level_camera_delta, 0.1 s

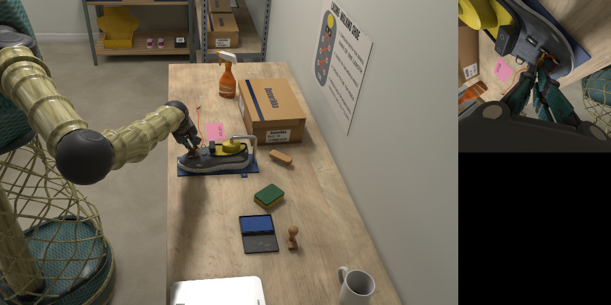R -110 926 1184, 16 87 47, -85 36 -39, 6. Base. Camera 1032, 2 63 77, 100 -4 0

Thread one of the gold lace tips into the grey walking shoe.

R507507490499501499494 B500500500
